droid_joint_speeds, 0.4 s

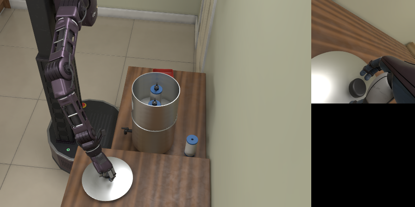R joints 9 81 -66 57 164 -3 -44, 288 -656 50, 0 0 -100, 77 -64 0, 51, tips 12 8 104, 20 72 105, 5 71 105, -8 33 50, -18 35 45. Torso joints 740. Base. Camera 521 -1445 1368, -4 67 -74, 99 11 4

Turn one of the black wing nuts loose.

[-0.09, 0.56, 0.05, 0.62, -0.11, 0.02, 0.21, 0.39, 0.000, 0.003, 0.000, 0.000, 0.000, 0.000, 0.000, 0.000, 0.000, 0.000, 0.000, 0.003, 0.001, -0.002, 0.010, 0.000, 0.000, 0.000, 0.000]
